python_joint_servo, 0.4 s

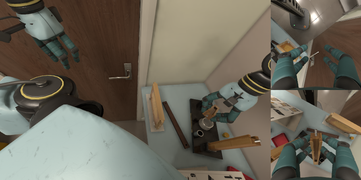R joints 101 33 -96 102 115 -89 -4, 396 -70 1148, -26 9 -96, 31 95 0, 21, tips 18 -18 130, 19 19 130, -19 19 131, -19 -18 131. L joints 74 140 -34 138 -46 108 108, 168 390 1291, 0 0 -100, -11 99 0, 41, tips 19 29 131, 19 -29 131, -19 -29 131, -19 29 131. Torso joints 832. Base. Camera 106 47 1519, 42 35 -84, 65 -76 0
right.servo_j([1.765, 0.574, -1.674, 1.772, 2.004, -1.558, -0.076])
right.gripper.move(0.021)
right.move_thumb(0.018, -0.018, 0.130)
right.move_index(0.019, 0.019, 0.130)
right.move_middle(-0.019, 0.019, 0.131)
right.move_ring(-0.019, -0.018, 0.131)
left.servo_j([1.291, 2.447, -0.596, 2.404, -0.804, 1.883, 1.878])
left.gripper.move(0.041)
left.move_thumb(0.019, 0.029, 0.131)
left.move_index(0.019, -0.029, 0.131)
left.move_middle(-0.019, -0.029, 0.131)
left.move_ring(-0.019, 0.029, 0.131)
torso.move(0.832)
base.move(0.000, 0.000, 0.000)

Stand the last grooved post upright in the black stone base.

right.servo_j([1.759, 0.631, -1.672, 1.705, 2.111, -1.497, 0.140])
right.gripper.move(0.005)
right.move_thumb(0.018, 0.010, 0.117)
right.move_index(0.019, -0.025, 0.099)
right.move_middle(-0.019, -0.027, 0.096)
right.move_ring(-0.019, 0.025, 0.102)
left.servo_j([1.292, 2.448, -0.597, 2.405, -0.805, 1.882, 1.878])
base.move(0.000, 0.000, 0.001)
